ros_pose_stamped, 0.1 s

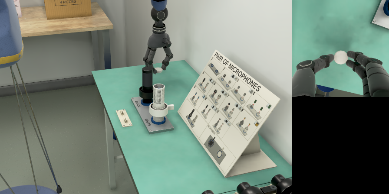R 772 21 877, 0 1 -100, -99 -15 0, 36, tips 0 -30 176, 15 28 178, -15 28 178. Base. Camera 138 -1417 1576, 32 82 -48, 93 -37 0
pose: {position: {x: 0.7720, y: 0.0212, z: 0.8769}, orientation: {x: -0.759, y: 0.652, z: 0.003, w: 0.002}}
gripper: {position: 0.0358}
thumb: {thumb_x: 0.0000, thumb_y: -0.0301, thumb_z: 0.1764}
index: {index_x: 0.0152, index_y: 0.0284, index_z: 0.1780}
middle: {middle_x: -0.0152, middle_y: 0.0282, middle_z: 0.1780}
base: {forward: 0.0000, left: 0.0000, turn_left: 0.000}

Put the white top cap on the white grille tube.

pose: {position: {x: 0.7565, y: -0.0132, z: 0.9186}, orientation: {x: -0.759, y: 0.652, z: 0.005, w: -0.001}}
gripper: {position: 0.0207}
thumb: {thumb_x: 0.0000, thumb_y: -0.0231, thumb_z: 0.1744}
index: {index_x: 0.0152, index_y: 0.0234, index_z: 0.1770}
middle: {middle_x: -0.0152, middle_y: 0.0232, middle_z: 0.1770}
base: {forward: 0.0000, left: 0.0001, turn_left: 0.001}
